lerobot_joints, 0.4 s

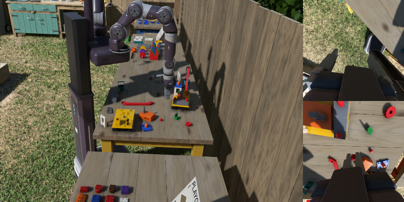R joints 40 37 47 94 -5 2 -16, 291 -380 923, -1 0 -100, -32 -95 0, 14. L joints 66 24 28 102 0 26 -66, 209 514 1071, 0 0 -100, 0 -100 0, 94. Torso joints 884. Base. Camera -584 -1633 1677, 46 76 -46, 86 -50 4
{"right_j1.pos": 39.7, "right_j2.pos": 36.8, "right_j3.pos": 47.3, "right_j4.pos": 93.9, "right_j5.pos": -5.1, "right_j6.pos": 2.2, "right_j7.pos": -16.0, "right_grip.pos": 15, "left_j1.pos": 65.6, "left_j2.pos": 23.5, "left_j3.pos": 28.5, "left_j4.pos": 102.5, "left_j5.pos": -0.1, "left_j6.pos": 25.6, "left_j7.pos": -65.5, "left_grip.pos": 100, "t1.pos": 884.4, "forward.pos": 0.0, "left.pos": 0.0, "turn_left.pos": 0.0}

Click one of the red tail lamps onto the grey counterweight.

{"right_j1.pos": 40.3, "right_j2.pos": 36.6, "right_j3.pos": 47.0, "right_j4.pos": 95.2, "right_j5.pos": -4.8, "right_j6.pos": 1.2, "right_j7.pos": -16.9, "right_grip.pos": 0, "left_j1.pos": 66.4, "left_j2.pos": 22.9, "left_j3.pos": 28.7, "left_j4.pos": 103.1, "left_j5.pos": 0.5, "left_j6.pos": 25.2, "left_j7.pos": -66.9, "left_grip.pos": 100, "t1.pos": 884.4, "forward.pos": -21.5, "left.pos": -1.0, "turn_left.pos": -0.1}
